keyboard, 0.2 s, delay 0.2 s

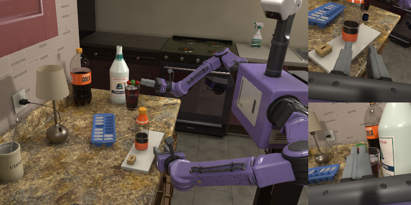R -34 540 1442, -97 -21 -12, -13 0 99, 2. L 53 599 885, -30 21 93, 95 0 30, 30. Base. Camera 701, 2 42 91, 100 -5 0

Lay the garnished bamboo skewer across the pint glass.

R> x2
